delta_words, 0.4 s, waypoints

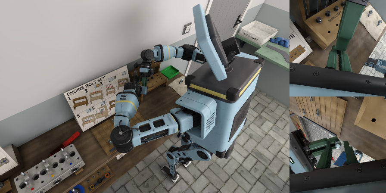R 51 816 786, -4 77 -64, 37 61 70, 30. L 45 835 760, 35 73 59, 93 -20 -30, 6. Base. Camera 1002, 5 76 65, 100 -7 0

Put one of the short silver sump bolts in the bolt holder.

R down 2 near 1 tipaway 0 close 30 L right 0 close 6 B500500500
